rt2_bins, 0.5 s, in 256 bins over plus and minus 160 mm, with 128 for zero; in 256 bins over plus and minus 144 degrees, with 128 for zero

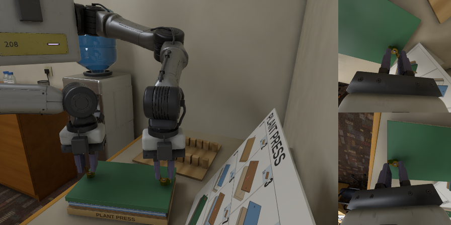R 464 4 90, 1 0 -100, 55 83 0, 20. L 614 133 92, 0 1 -100, 59 81 1, 20. Base. Camera 959 -150 392, -72 62 -32, 65 76 0

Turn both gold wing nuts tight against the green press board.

0 128 128 120 128 128 141 201 128 128 120 128 128 141 201 128 128 128
